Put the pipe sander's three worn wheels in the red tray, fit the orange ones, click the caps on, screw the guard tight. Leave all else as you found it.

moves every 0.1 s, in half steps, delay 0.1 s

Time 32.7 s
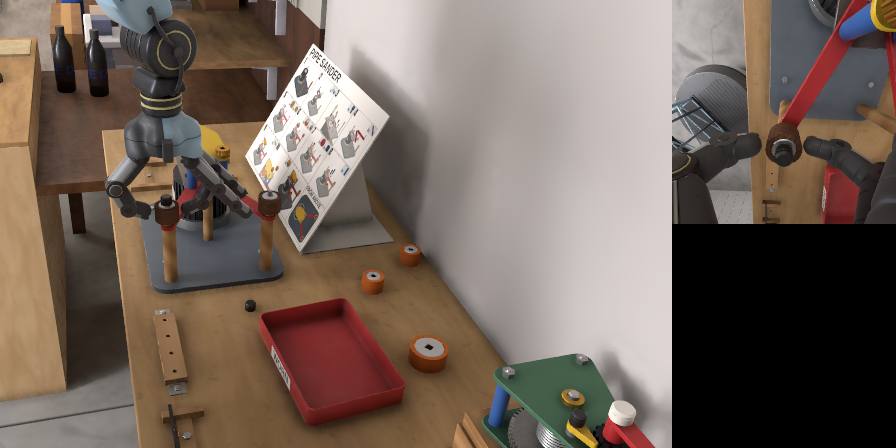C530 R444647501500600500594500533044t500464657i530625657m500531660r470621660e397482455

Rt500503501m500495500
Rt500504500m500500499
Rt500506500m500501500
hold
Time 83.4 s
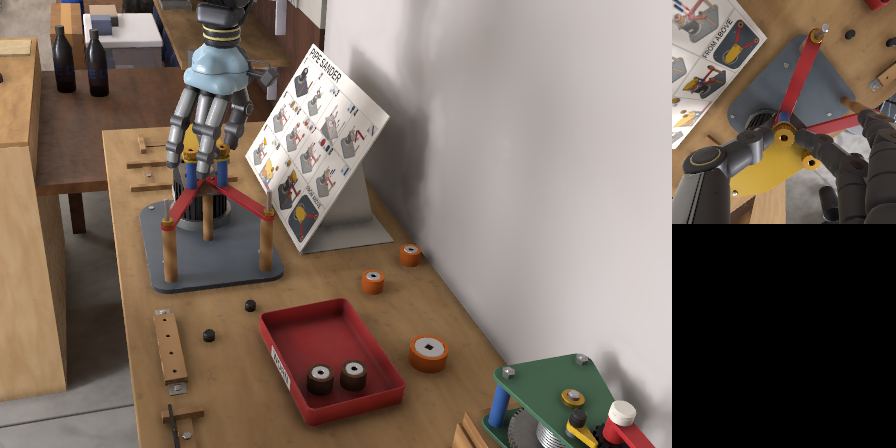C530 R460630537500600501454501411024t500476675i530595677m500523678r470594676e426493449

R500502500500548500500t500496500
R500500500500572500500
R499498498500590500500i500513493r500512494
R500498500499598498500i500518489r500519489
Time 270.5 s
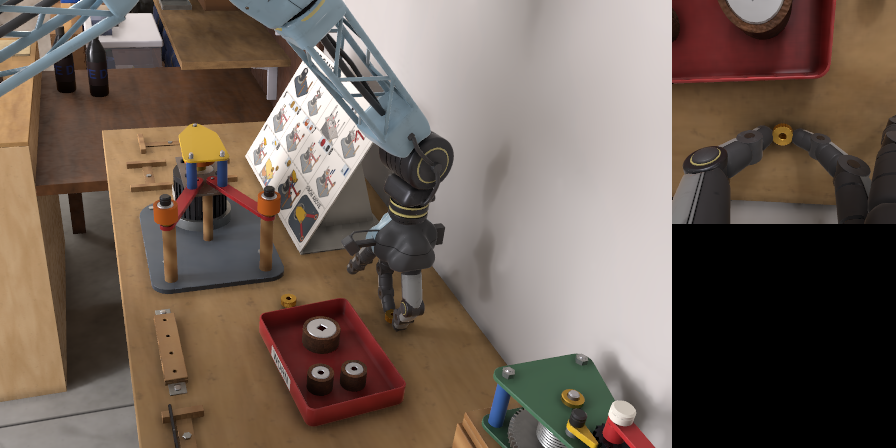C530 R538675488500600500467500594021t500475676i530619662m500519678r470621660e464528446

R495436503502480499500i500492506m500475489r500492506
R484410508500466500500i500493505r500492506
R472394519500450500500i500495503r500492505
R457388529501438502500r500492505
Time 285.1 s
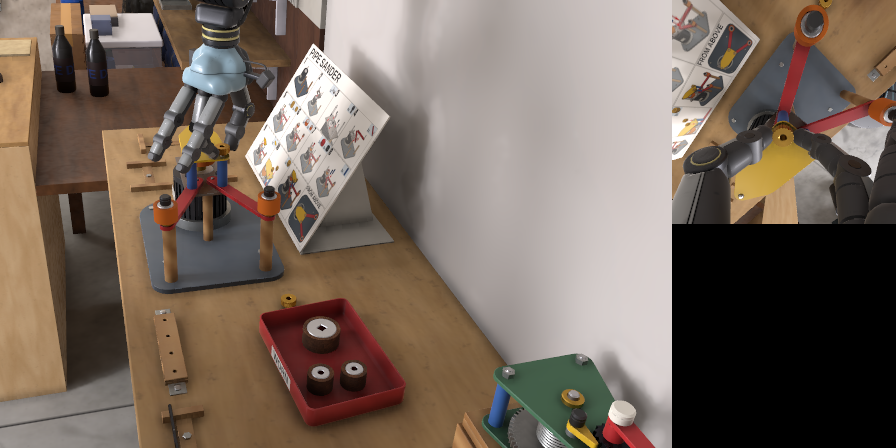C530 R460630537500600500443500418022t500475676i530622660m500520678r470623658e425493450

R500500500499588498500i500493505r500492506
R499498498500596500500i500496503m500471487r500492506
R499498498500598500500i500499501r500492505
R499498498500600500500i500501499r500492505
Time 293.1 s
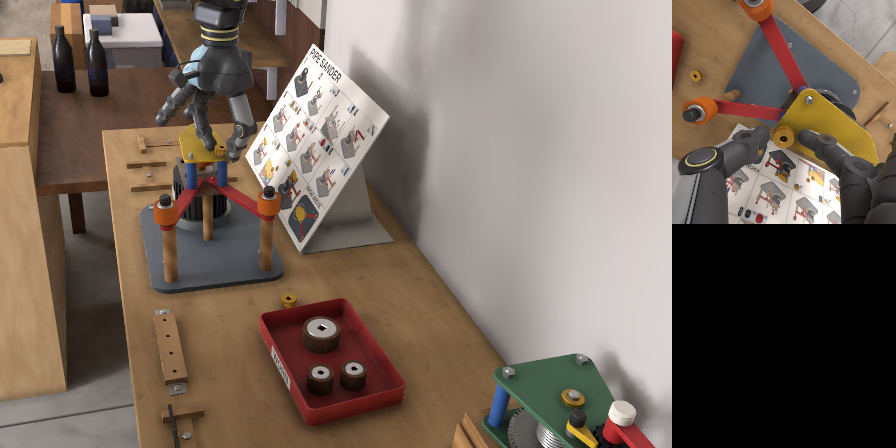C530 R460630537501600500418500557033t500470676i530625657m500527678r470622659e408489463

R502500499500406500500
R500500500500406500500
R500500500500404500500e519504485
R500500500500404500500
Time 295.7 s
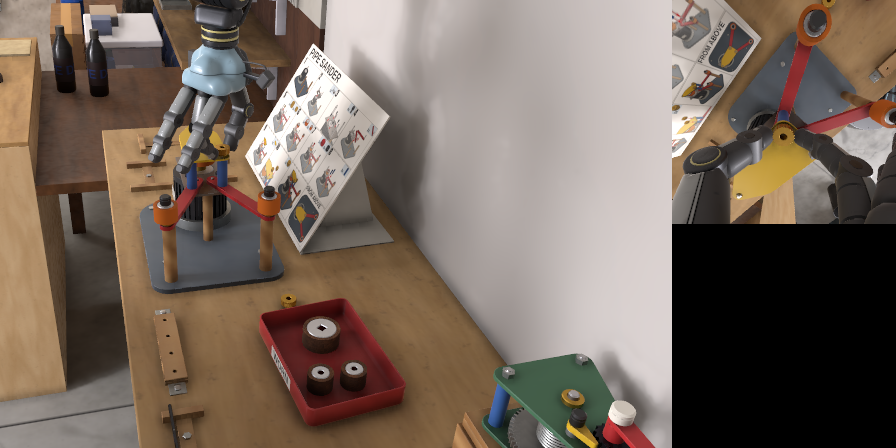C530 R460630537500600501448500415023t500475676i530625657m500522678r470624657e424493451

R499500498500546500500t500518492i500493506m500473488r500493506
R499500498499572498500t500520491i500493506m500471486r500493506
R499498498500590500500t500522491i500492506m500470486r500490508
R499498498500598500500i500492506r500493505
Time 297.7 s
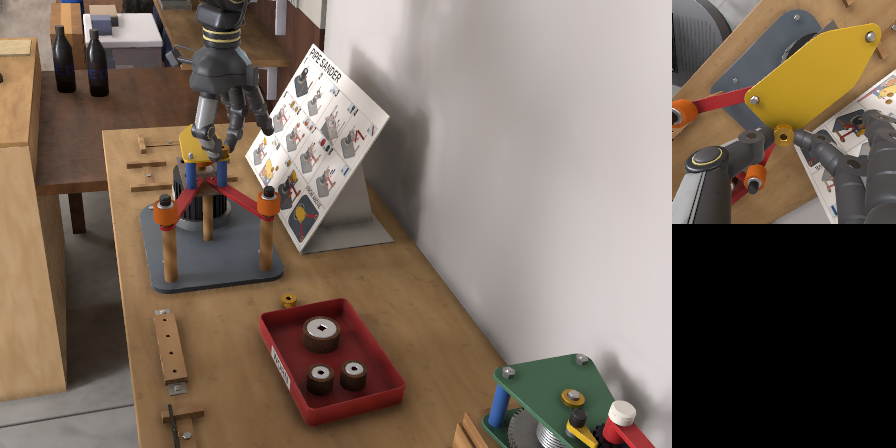C530 R460631537500600501548499588019t500477676i530599675m500520678r470605672e401489469

R494498502499596498500
R495498503500598500500i500500499m500469485
R495498503500598500500
R495498503502598499500
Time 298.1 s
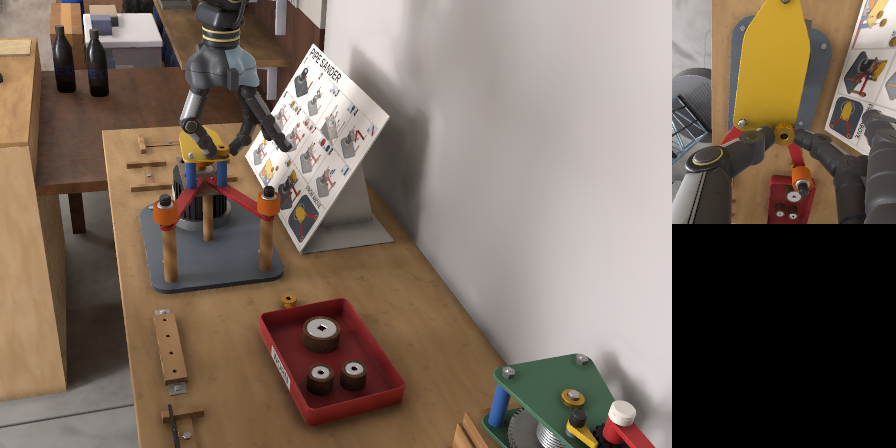C530 R460631537500600500593500537019t500478675i530599675m500520678r470606672e396490473

R496498505501598497500i500496501
R498498504500598500500
R498498504500600500500
R501498504502600499500
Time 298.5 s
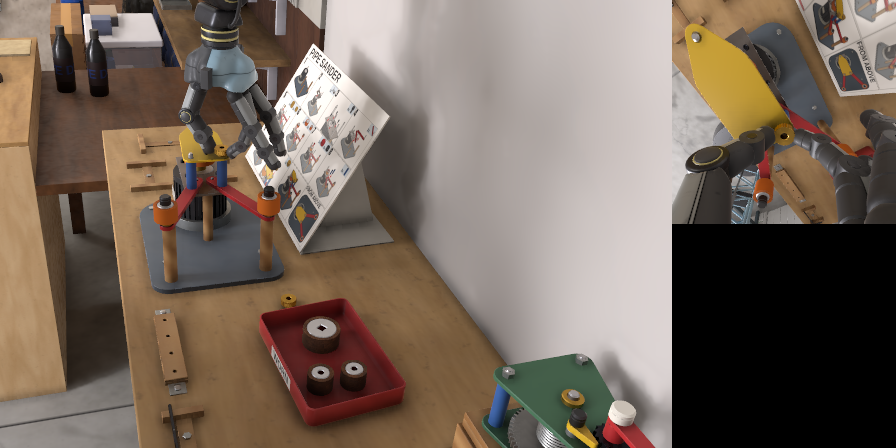C530 R460631537500600500595500469019t500478675i530596675m500520678r470606672e391490477

R501498504501600497500
R501498504499598498500
R502498503499598498500
R501498502502598499500
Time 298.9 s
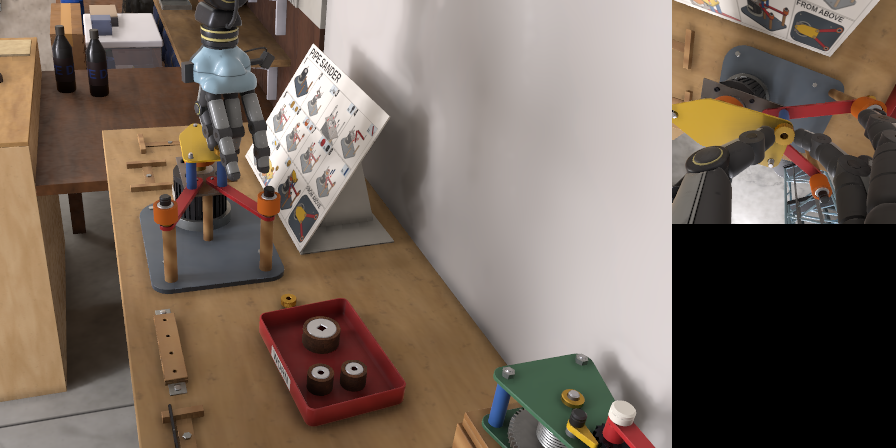C530 R459631537500600500551500414019t500478675i530595676m500520678r470606672e386492482

R503498501502600499500
R503498501499600498500
R503498501499600498500
R502498499499598498500
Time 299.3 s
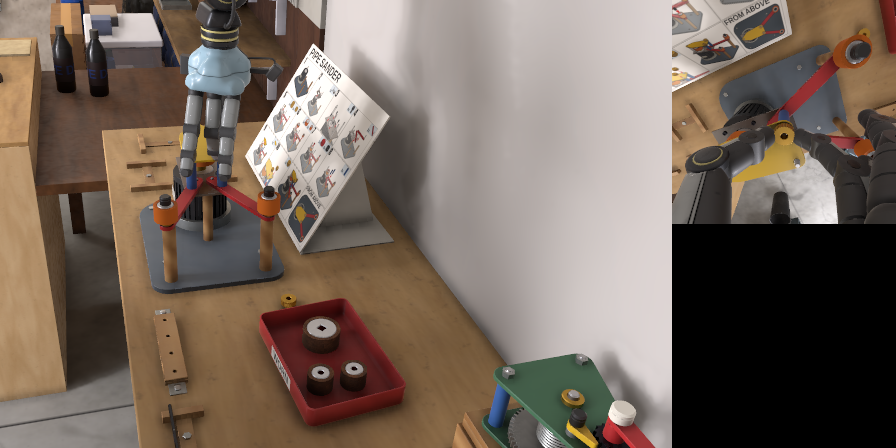C530 R459631537500600501483500401019t500478676i530595676m500520678r470606672e380494488

R502498499500598500500
R502496499500588500500e464522536
R501496497499574498500e455530544
R501496497499548498500e461526538
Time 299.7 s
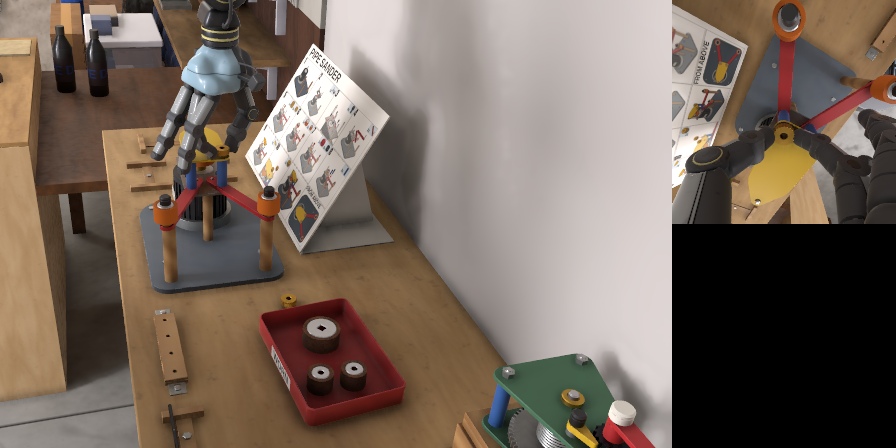C530 R459631538499600501424500435019t500477676i530595676m500520678r470606672e373498495

hold
hold
hold
R501496497500504500500t500514494m500478490r500502499e490506507
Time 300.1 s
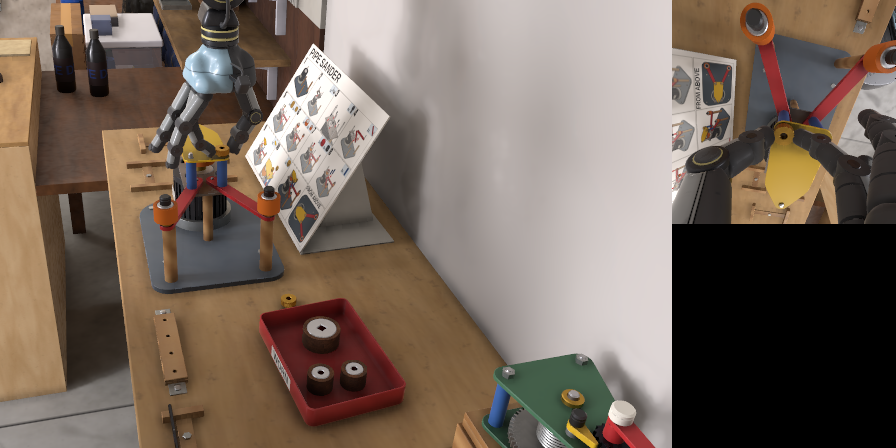C530 R460631538500600500412500452019t500477676i530595676m500520678r470606672e368502500

R502496496500506500500t500504499m500493498r500501500e486510512
R501496497500504500500t500499500m500501500e488508508
hold
hold
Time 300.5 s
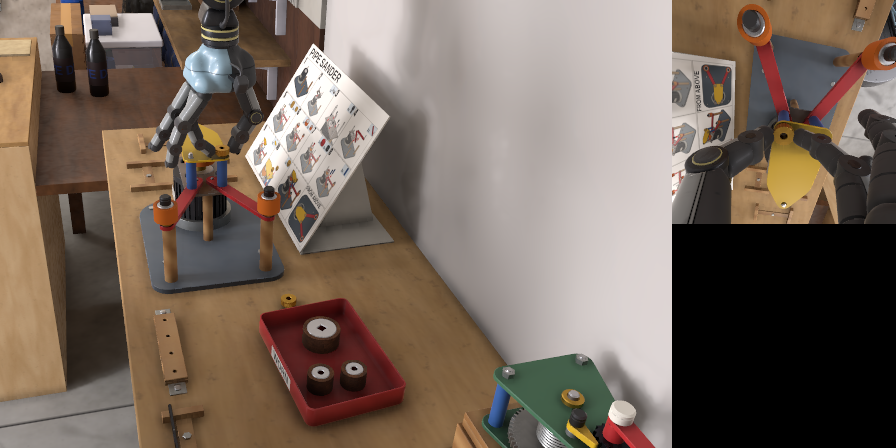C530 R460631538500600500411500455022t500476676i530595676m500521678r470606671e366504502

R501498497500496500500t500500499m500500499
R499500498500476500500t500497499i500502499m500503499r500502499e497500502
R499500498500452500500t500495500i500512494m500506500r500508494
R500500500500426500500t500494500i500516491r500508495
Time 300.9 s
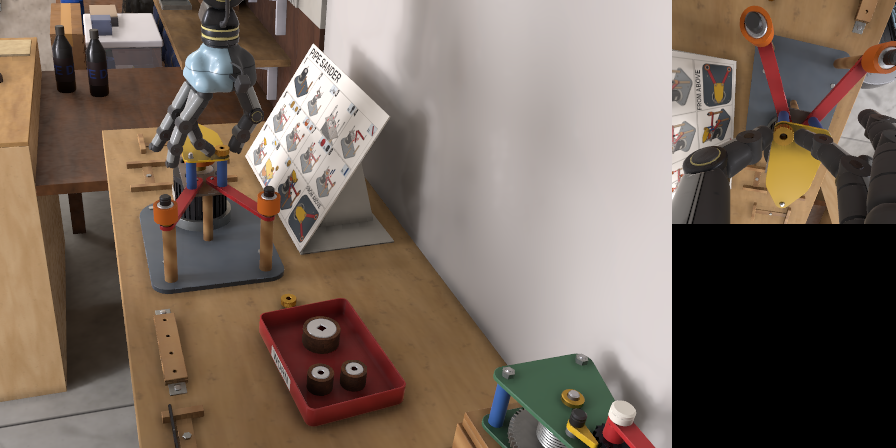C530 R460631537500600500413500450025t500474676i530595676m500523678r470605672e366504502

R502500499500410500500t500497500i500521488m500503500r500513490
R502500499500402500500t500499500r500512491
R498500501500400500500t500501500i500511492r500511491
R500500500500400500500i500508494
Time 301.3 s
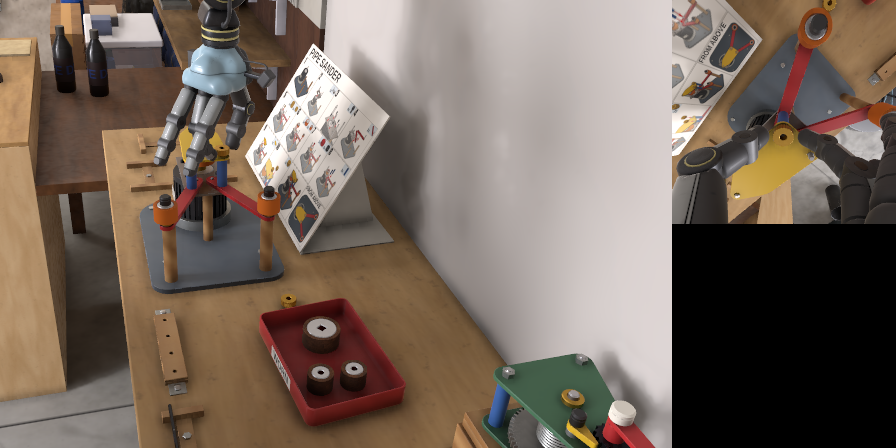C530 R460631537500600500457500410034t500470676i530616664m500527678r470618663e372499496

R502498499500400500500
R500498500500400500500
R498498501500400500500i500502498r500501499
R500500500500400500500
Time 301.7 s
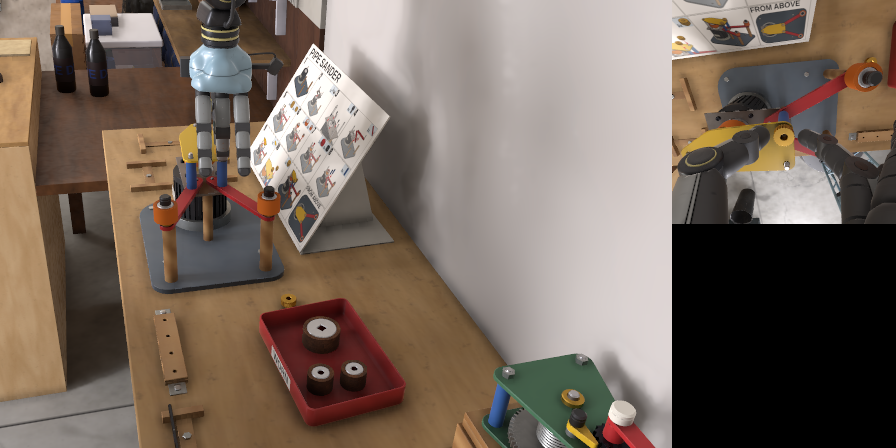C530 R460631537500600500528500404033t500471676i530624658m500527678r470624658e379495489

R502500499498400501500
R500500500498402501500
R500500500500404500500
R499500498500404500500
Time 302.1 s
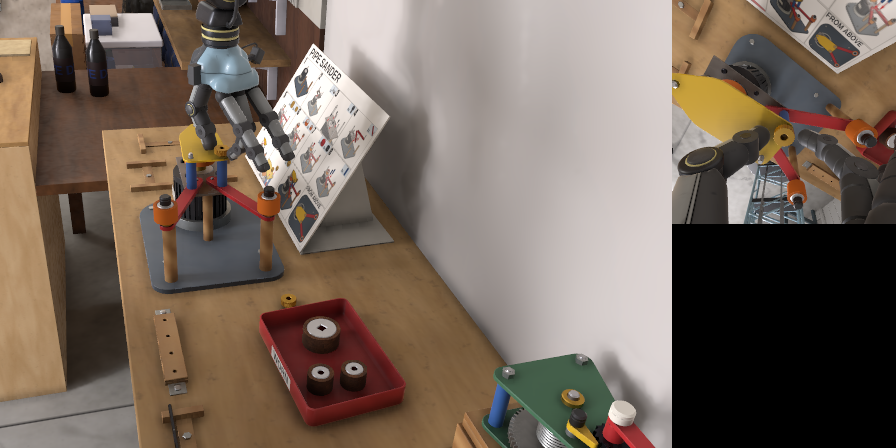C530 R460631537500600500585500447033t500471676i530625657m500527678r470625657e385492483

R499500498500404500500
R500500500499404503500
R500500500499404503500
R500500500500404500500
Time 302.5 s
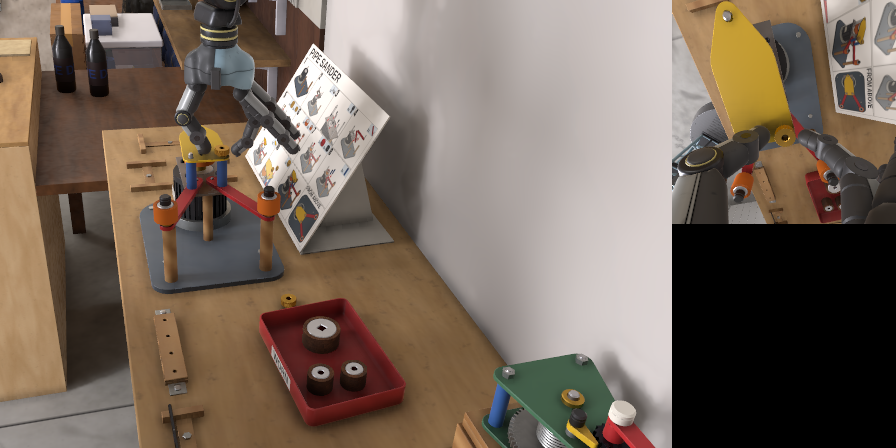C530 R460631537500600500599500514033t500471676i530625657m500527678r470625657e391490477

R500500500500404500500e517496482
R499500498500404500500
R500500500500404500500
R502500499500404500500
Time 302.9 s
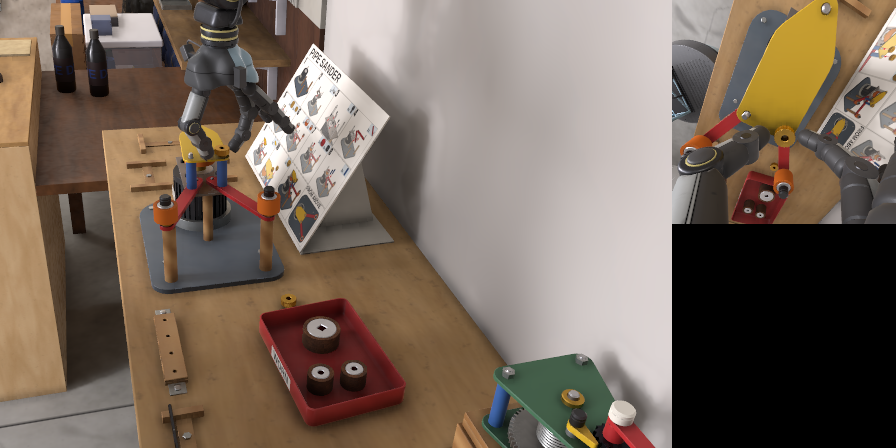C530 R459631537500600500567500574033t500471676i530625657m500527678r470625657e395490473

R502500499498404501500
R500500500498404501500
R500500500501404502500
R500500500501406502500
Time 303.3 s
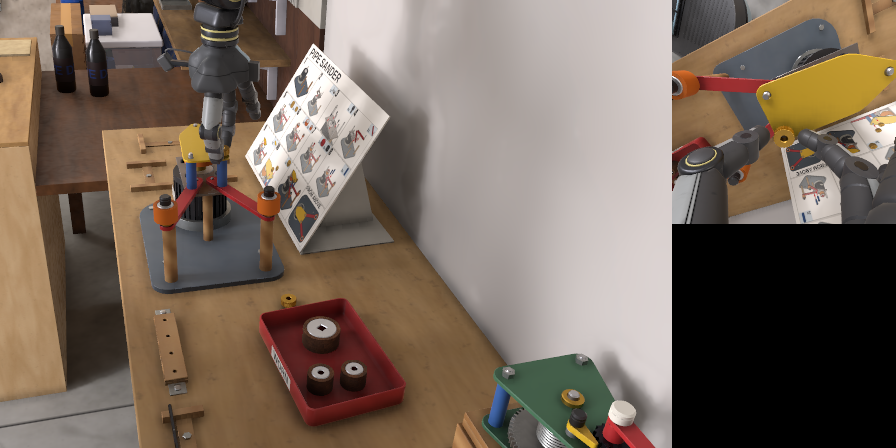C530 R460631537500600500503500600033t500471676i530625657m500527678r470625657e400489469

R502500499500406500500
R500500500500404500500
R500500500500404500500
R500500500498404501500
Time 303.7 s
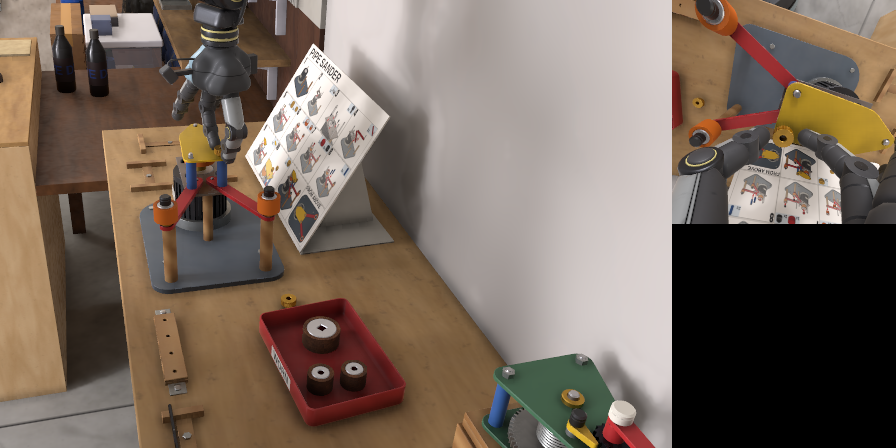C530 R460631537500600500439500579033t500471676i530625657m500527678r470625657e405489465

R500500500498404501500
R500500500500404500500
R500500500501404502500
R500500500501404502500e521502484
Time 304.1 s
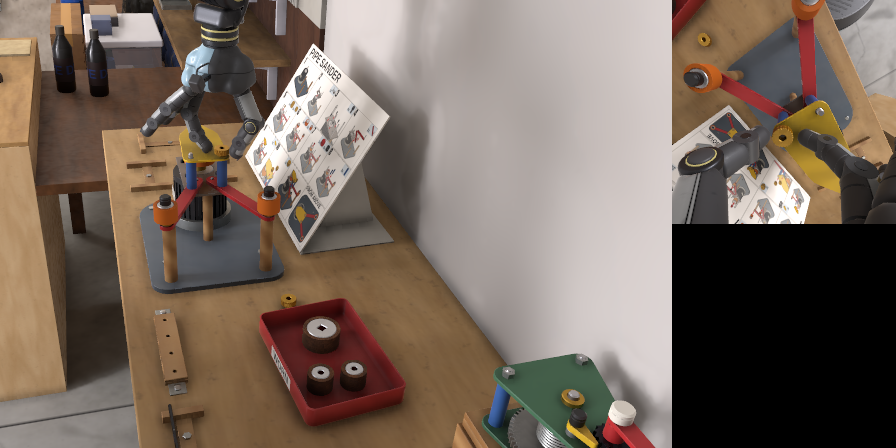C530 R460631537500600500402500521033t500471676i530625657m500527678r470625657e411490461

R500500500500404500500
R498500501500412500500
R500500500500426500500e531508477
R502502499500448500500
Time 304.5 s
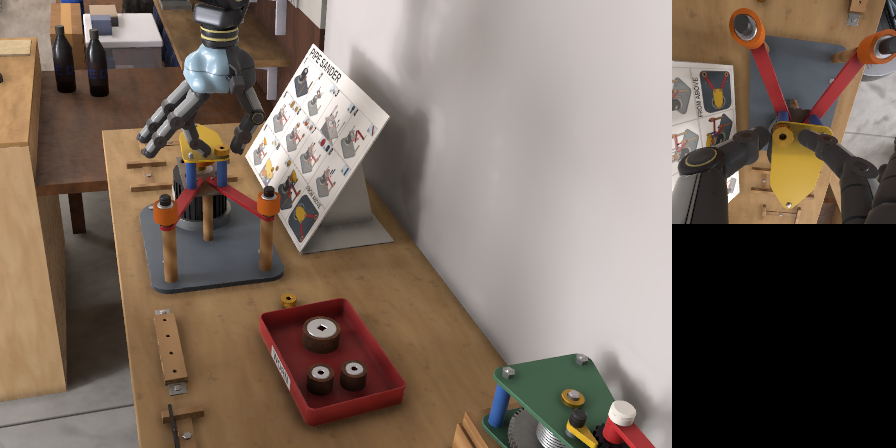C530 R459630537500600500411500455033t500471676i530625657m500527678r470625657e415490458

R499502498500474500500
R498504501m500500501
R498506501
hold
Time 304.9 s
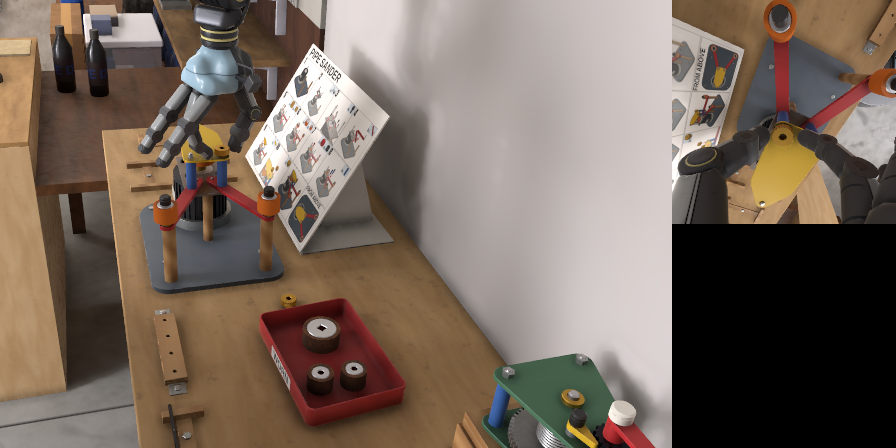C530 R460631537500600500424500434033t500471676i530625657m500527677r470625657e418491455

R500506500
hold
hold
R501502502500506500500t500503500m500499501
R501498502500508500500t500505500m500497501
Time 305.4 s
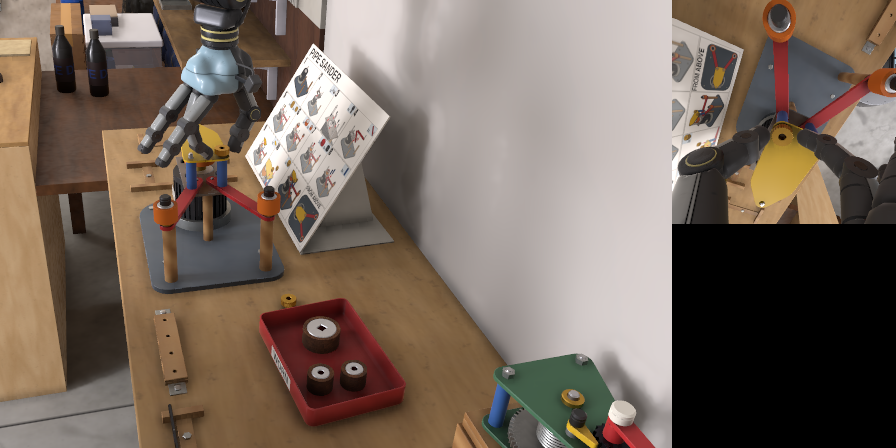C530 R459631537500600500424500435032t500471676i530625657m500526677r470625657e419491455

R501498502502506499500t500505500m500496500
Rt500505500m500495500
Rt500501500m500495500
R499500498500506500500t500499500m500495500
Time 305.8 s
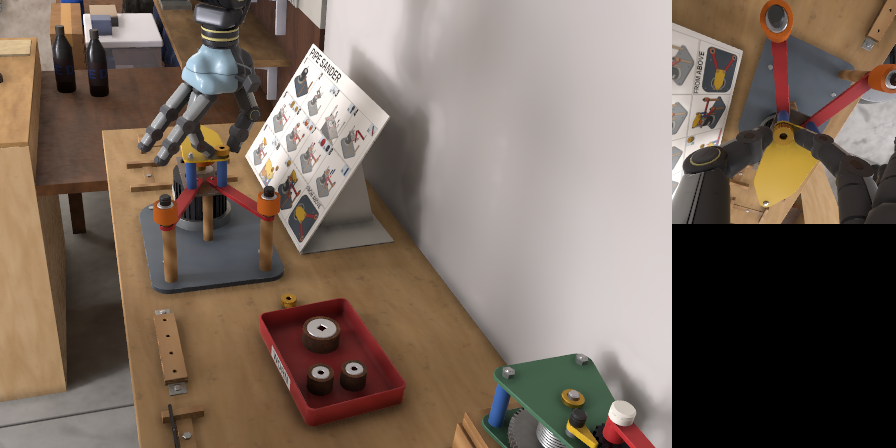C530 R460630537500600500422500437024t500475676i530625657m500522678r470625657e418491455

R499500498500524500500t500508497i500497503m500490496r500497502
R500500500500548500500t500516494i500493506m500479491r500493506
R500500500500570500500t500523491i500493506m500471486r500493506
R500498500500586500500i500492506m500472487r500492506
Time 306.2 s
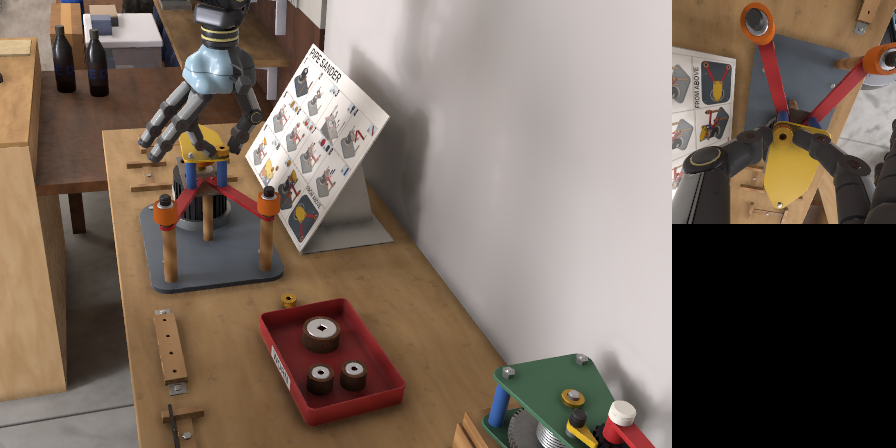C530 R460631537500600500410500457020t500476676i530621660m500519677r470621660e417491456

R499498498500594500500t500522492i500492506r500492506
R499498498500596500500i500492506m500472487r500492506
R499498498499596498500i500492505r500492505
R499498498499596498500i500492505r500492505
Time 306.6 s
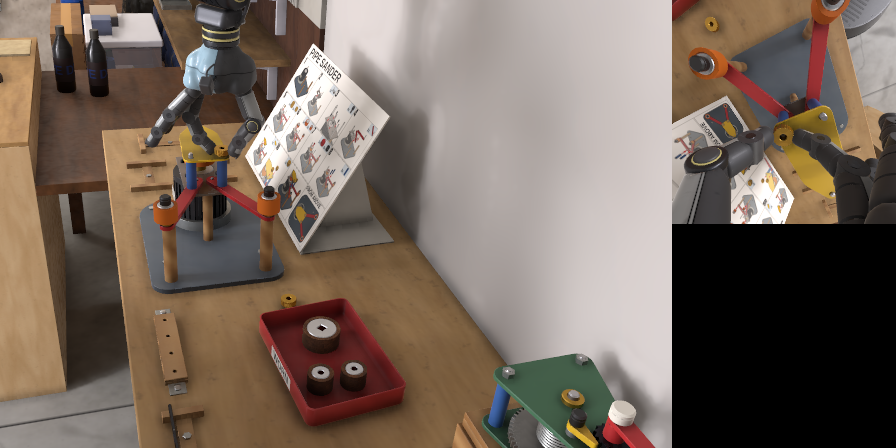C530 R460631537500600501403500523019t500477676i530612667m500519677r470612667e412490460

R499498498500596500500i500492505r500492505
R498498497500596500500t500521491i500492505r500492505
R496498498500596500500i500492505r500492504
R496498498500596500500
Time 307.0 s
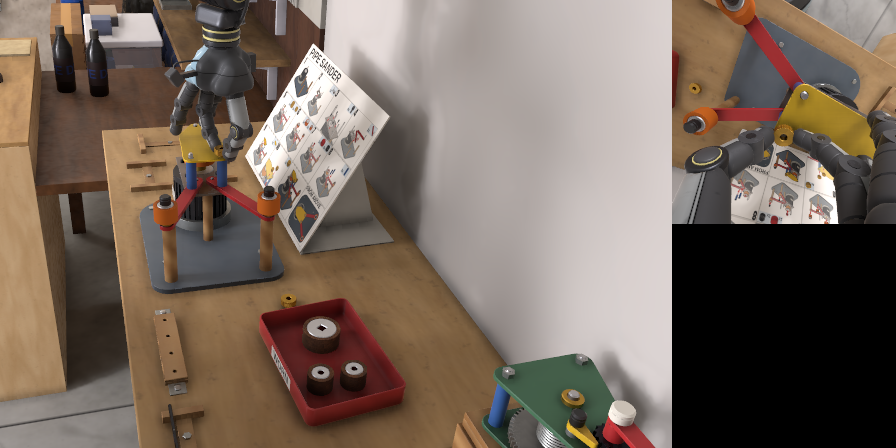C530 R460631537500600500440500580019t500477676i530602673m500519677r470602673e407489464

R496498498500594500500
R496498498500594500500i500499500m500471486r500496501
R496496498500596500500
R497496499500596500500
